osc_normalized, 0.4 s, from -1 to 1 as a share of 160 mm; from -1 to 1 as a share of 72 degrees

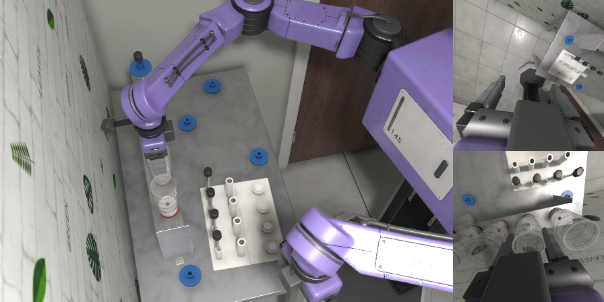R 593 -297 1032, -1 1 -100, 25 97 1, 56. L 493 144 1184, 0 0 -100, 0 -100 0, 94. Base. Camera 719 318 2020, -24 -48 -85, -90 44 0

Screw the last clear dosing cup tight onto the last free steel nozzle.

[0.001, 0.002, -0.002, -0.011, 0.000, -0.649, -0.14, 0.000, 0.000, 0.000, 0.000, 0.000, 0.000, -1.00, 0.000, 0.000, 0.000]
